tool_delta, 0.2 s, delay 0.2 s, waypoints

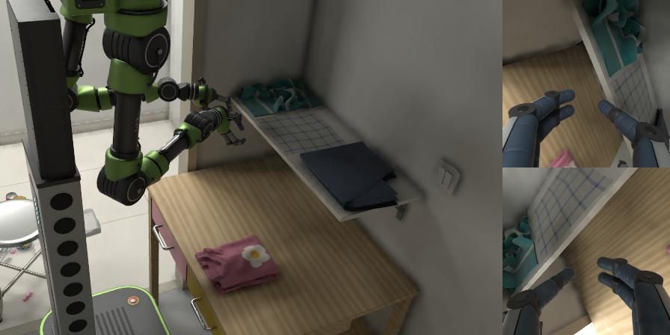R 63 985 1584, 61 67 42, -2 54 -84, 30, tips 0 -24 146, 12 23 147, -12 23 147. L -2 978 1718, 63 68 38, 76 -62 -16, 30, tips 0 24 146, 12 -23 146, -12 -23 147. Base. Camera 2104, 6 58 81, 99 -10 0

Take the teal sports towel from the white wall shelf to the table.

R511492500489495503498t500500500i500500500m500499500 L520500495511496498499t500499500i500501500m500501501 B500500500
